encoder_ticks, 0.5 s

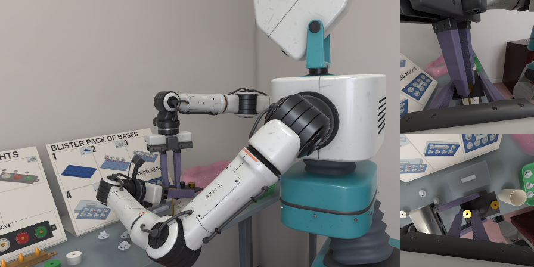R joints 90 0 -84 69 -92 96 -74, 486 51 129, 0 0 -100, -60 -80 0, 24. L joints 39 26 -35 76 -67 79 -78, 479 14 107, -16 -95 -26, -99 17 0, 72. Torso joints 371. Base. Camera -132 840 439, 54 -83 -15, -84 -54 -4
3076,2046,1090,2829,1005,3136,1205,24,2492,2343,1655,2916,1281,2951,1162,72,371,0,0,2048

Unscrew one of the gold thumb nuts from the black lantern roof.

3081,2046,1092,2832,1008,3140,500,10,2494,2344,1657,2921,1282,2950,1168,62,367,0,0,2048
